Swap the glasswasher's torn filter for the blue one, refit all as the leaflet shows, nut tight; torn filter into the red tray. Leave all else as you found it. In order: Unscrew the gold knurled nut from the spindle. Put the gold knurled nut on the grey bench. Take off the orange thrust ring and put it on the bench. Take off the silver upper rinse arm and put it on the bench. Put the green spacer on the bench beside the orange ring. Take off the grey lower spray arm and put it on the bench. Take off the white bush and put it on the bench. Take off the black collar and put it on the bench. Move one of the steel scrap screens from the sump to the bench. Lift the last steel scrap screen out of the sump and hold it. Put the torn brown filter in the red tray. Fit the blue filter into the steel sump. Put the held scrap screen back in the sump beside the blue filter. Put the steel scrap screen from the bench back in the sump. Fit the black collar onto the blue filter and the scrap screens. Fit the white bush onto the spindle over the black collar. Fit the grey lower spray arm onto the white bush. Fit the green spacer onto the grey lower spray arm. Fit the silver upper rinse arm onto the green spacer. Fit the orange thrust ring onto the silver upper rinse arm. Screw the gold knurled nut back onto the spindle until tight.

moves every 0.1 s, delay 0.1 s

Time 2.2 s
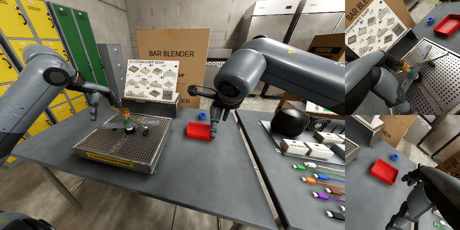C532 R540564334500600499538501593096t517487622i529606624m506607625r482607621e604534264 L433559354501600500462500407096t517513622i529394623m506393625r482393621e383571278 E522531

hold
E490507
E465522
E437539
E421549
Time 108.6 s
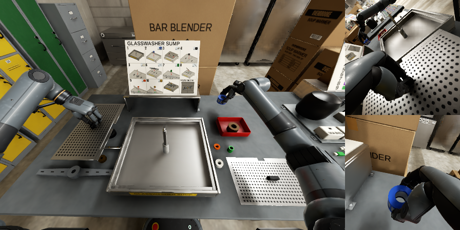C545 R582614398458590508520500598050t516513624i527579625m506579625r487542557e603586281 L407605340503600500400503503008t516465623i525441625m506441624r486457556e379576259 E500545

R456474483499490501500
R455474482499490500500
R456474482500491500500
R456473482500491501500
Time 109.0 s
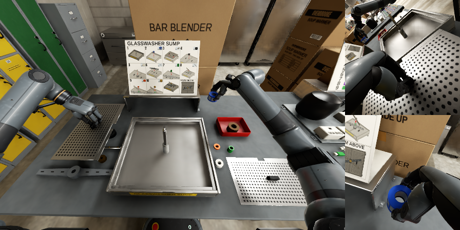C545 R563602390458591502506501600049t516513624i527579624m506579624r487542557e603586281 L407605340503600500400503503008t516465623i525441625m506441624r486457556e379576259 E500545

R456473482499490501500
R457474483499490500500
R457474483500491500500
R456474482500491501500
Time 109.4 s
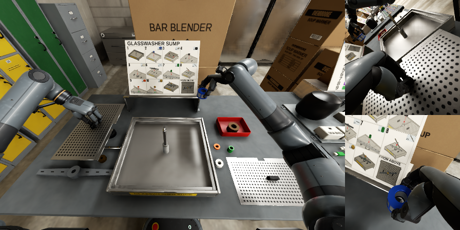C545 R543591383458590496492501600049t516513624i527579624m506579624r487542557e600584285 L407605340503600500400503503008t516465623i525441625m506441624r486457556e379576259 E500545

R456474482500491501500
R456474482500491500500
R455478482500490500500e485490516
R453483481500490500500e484491515
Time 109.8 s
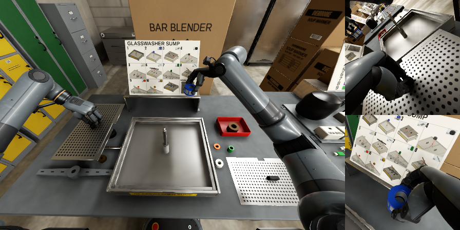C545 R524580375458590490479501598049t516513624i527579625m506579624r487542557e594581292 L407605340503600500400503503008t516465623i525441625m506441624r486457556e379576259 E500545

R452488480499491500500t504525495r500501499
R454492481500492500500
R463495485500493501500
R475496489500495501500
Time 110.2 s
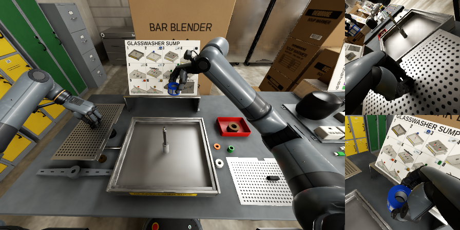C545 R503574367460590484465501594049t517513624i527579624m506579624r486543556e586578298 L407605340503600500400503503008t516465623i525441625m506441624r486457556e379576259 E500545

R488498494
hold
hold
hold
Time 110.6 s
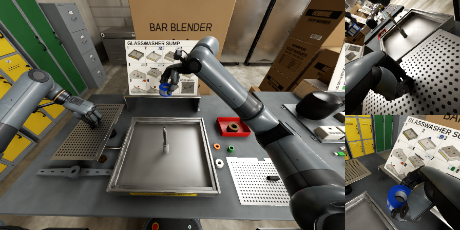C545 R496573364461590482461501592049t518514624i527580624m506579624r486543556e583578300 L407605340503600500400503503008t516465623i525441625m506441624r486457556e379576259 E500545

B499500500
Rt501524496m500489498 B492500500
B479500500
B465500500
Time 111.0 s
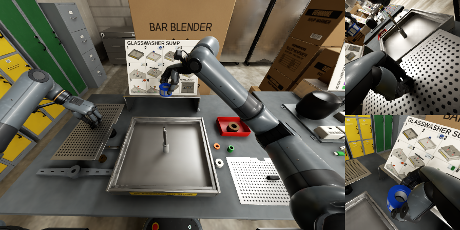C546 R496574364460590482461501592049t518513624i527580624m506578624r486543556e583578299 L407605339503600500400503503008t516465623i525441625m506441624r486457556e379576258 E500545

B454500499
B446500499
B442500499
B444500499
